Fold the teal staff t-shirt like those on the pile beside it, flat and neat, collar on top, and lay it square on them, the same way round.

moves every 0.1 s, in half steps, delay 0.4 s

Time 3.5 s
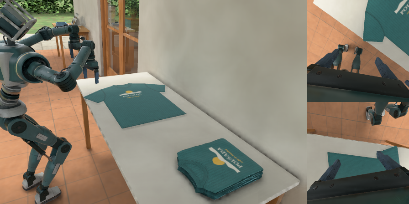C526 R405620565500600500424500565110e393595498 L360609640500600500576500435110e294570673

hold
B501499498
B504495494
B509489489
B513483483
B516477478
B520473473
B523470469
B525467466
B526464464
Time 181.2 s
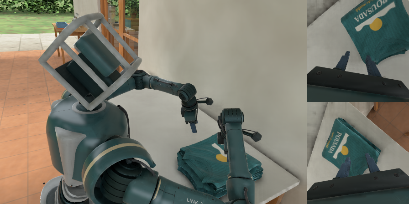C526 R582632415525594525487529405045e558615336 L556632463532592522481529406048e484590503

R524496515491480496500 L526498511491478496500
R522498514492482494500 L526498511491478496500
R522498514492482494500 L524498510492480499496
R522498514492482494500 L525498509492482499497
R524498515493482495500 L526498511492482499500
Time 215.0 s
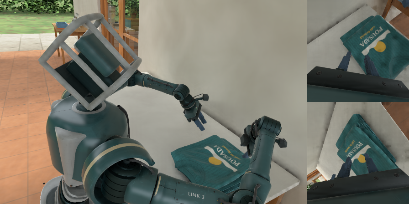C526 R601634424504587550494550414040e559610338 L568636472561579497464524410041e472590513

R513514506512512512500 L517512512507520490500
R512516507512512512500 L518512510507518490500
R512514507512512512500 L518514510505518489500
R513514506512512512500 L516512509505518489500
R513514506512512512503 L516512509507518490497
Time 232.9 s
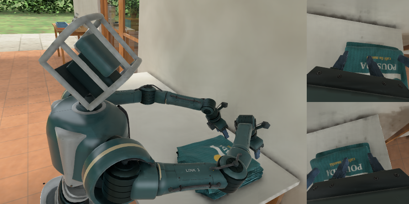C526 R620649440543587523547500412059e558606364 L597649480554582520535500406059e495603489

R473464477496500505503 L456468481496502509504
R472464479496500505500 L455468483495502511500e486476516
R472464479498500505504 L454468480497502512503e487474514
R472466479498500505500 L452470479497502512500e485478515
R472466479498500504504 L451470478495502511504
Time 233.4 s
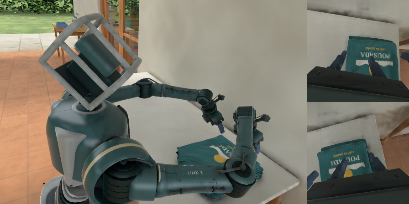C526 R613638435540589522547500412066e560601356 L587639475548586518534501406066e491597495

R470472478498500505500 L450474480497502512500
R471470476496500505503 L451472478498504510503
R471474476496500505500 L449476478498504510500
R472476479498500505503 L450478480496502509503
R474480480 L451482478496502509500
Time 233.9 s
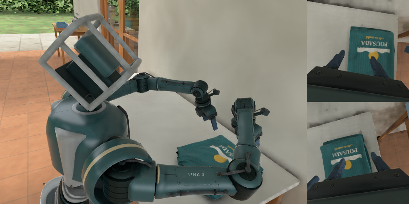C526 R605629429537591520547500412077e561598351 L574631470540591514533500405077e487592499

R475482478498500504503 L452484479498502510503
R474484480497500503500 L452486479498502510500
R478486481497500503500 L454488480498502510500
R479488484498500504500 L457490483497502507500e490488509
R479492484498500504504 L462492483497500507504
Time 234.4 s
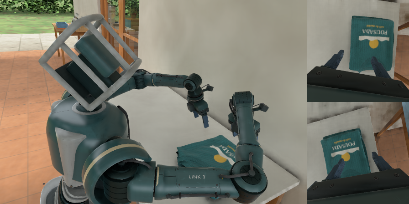C526 R598622424533593518547500412083e561595346 L561624464533594510530500405083e484589503

R480494485498500504500 L463496484497500507500
R484496486 L469498486499502506500
L482498492
L495498498
R500500500499500502500
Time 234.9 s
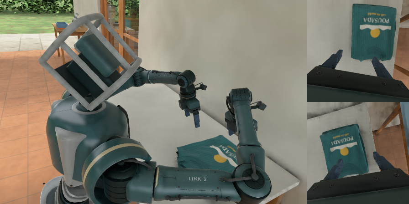C526 R591618419530594516547500412090e560593342 L549621459526596508529500404090e482587505

hold
hold
hold
hold
R491496492500500500505 L488496497500500500505
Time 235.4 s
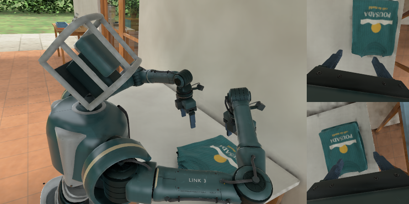C526 R589617417529594516547500412090e560593341 L545621457523597507528500404090e481586505

R480492485 L477494492
R471488476 L468490488499500502500
R466488474498500499503 L464488487499500502503
R463486471e494482469 L461486485
R461484470499500502504e490470463 L455486483499500502504e486478507
R458482466e490474463 L453486482e483474508
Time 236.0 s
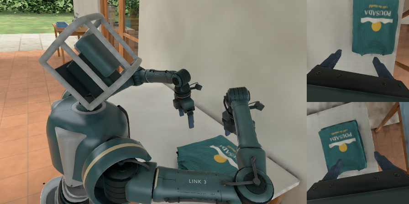C526 R586616415529595516547500412095e560593339 L541620456523597507528500404095e480586506

R458484466499500502503e489480465 L453486482499500502503e486478507
R457484468e490482467 L455488483e488478503
R459486469500498500503e489482469 L455488483499500502503e483470504
R463486471e489484471 L457488483e484470502
R465486471499500502500e488482473 L461488485501500503500
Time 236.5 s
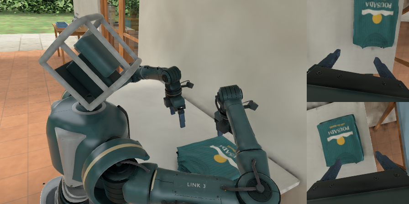C526 R576612407528595515547500412105e558588331 L530616452522597506528500404105e477582508

R469488476e489482480 L468490488
R476490481e493492486 L474492491499500502500
R487496490e496496494 L485496495
R495500496e498498499
hold
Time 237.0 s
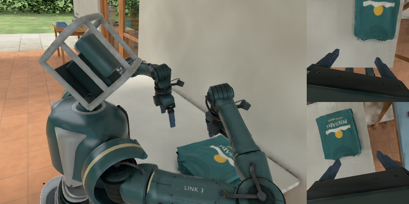C526 R565608399528595515548500412108e555584322 L519613447521598507529500404108e473576509

hold
hold
hold
hold
hold
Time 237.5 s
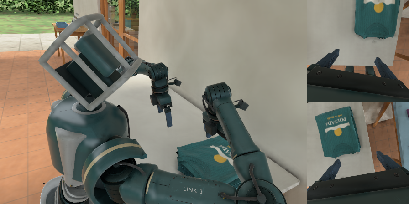C526 R563608397527595515548500412108e554582320 L516612446520598506529500404108e473575509

hold
hold
hold
hold
hold
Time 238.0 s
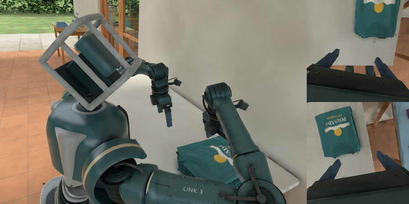C526 R563608397527595515548500412108e554582320 L516612446520598506529500404108e473575509

hold
hold
hold
hold
hold
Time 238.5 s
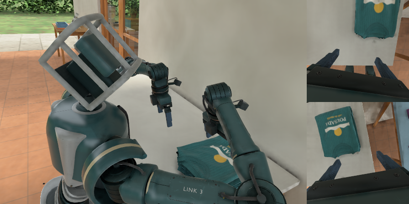C526 R563608397527595515548500412108e554582320 L516612446520598506529500404108e473575509

done
